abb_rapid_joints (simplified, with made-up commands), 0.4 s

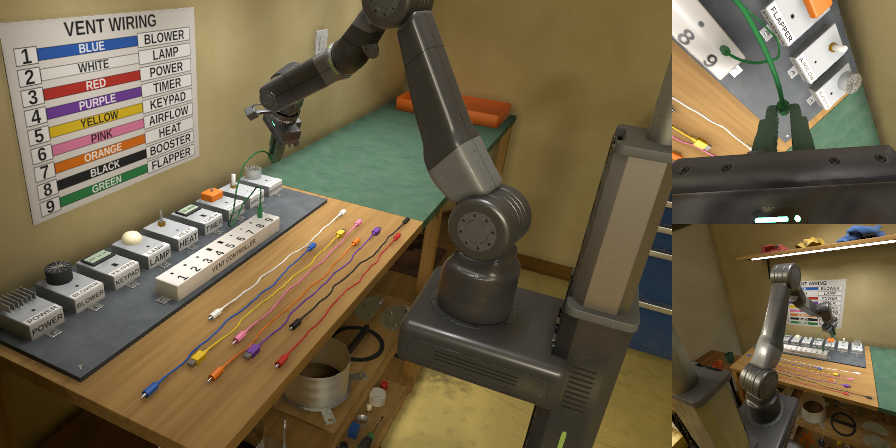R joints 12 41 80 -17 38 -59, 647 -231 205, 33 -25 -91, 78 -48 41, 13. Torso joints 503. Base. Camera -54 988 695, 35 -83 -43, -90 -42 7
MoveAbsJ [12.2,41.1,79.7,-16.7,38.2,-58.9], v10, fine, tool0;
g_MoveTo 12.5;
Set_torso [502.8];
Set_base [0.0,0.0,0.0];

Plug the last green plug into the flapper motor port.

MoveAbsJ [13.6,43.3,70.5,-1.3,42.4,-57.2], v200, fine, tool0;
g_MoveTo 0.5;
Set_base [0.1,0.0,0.0];
